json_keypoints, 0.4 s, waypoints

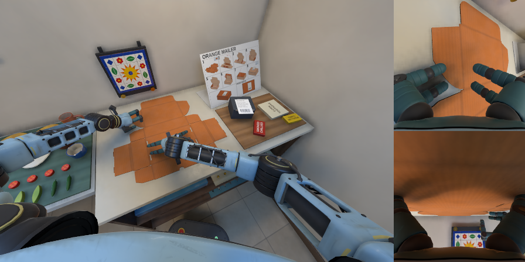R 476 199 11, 55 37 -75, -56 83 0, 112, tips 19 -95 112, 19 94 113, -19 95 113, -19 -94 113. L 577 401 23, 69 -21 -69, 35 -73 58, 40, tips 19 28 112, 19 -28 112, -19 -27 112, -19 28 113. Base. Head 8 52. Camera 124 11 577, 61 9 -79, 14 -99 0
{"right": {"points": [409.9, 154.3, 100.5, 512.6, 144.2, 10.6, 439.0, 253.4, 10.7], "thumb": [18.7, -95.2, 112.0], "index": [18.6, 94.5, 112.7], "middle": [-18.6, 94.5, 112.9], "ring": [-18.6, -94.5, 113.0]}, "left": {"points": [494.1, 426.7, 106.2, 587.6, 379.3, 40.5, 566.5, 423.2, 6.0], "thumb": [18.6, 28.0, 112.3], "index": [18.6, -27.9, 112.1], "middle": [-18.6, -27.2, 112.0], "ring": [-18.6, 28.3, 112.6]}, "base": [0.0, 0.0, 0.000], "head": [0.140, 0.907]}

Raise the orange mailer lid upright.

{"right": {"points": [411.2, 151.7, 89.6, 514.5, 144.1, 0.2, 438.5, 251.6, 0.1], "thumb": [20.7, -90.3, 116.8], "index": [18.6, 94.5, 112.5], "middle": [-18.6, 94.5, 113.1], "ring": [-18.6, -94.5, 113.1]}, "left": {"points": [499.2, 397.9, 103.6, 604.2, 375.9, 41.8, 575.4, 416.9, 8.0], "thumb": [18.6, 28.5, 113.0], "index": [18.6, -28.8, 113.1], "middle": [-18.6, -31.2, 114.0], "ring": [-18.6, 28.4, 112.3]}, "base": [0.0, 0.1, 0.001], "head": [0.137, 0.908]}
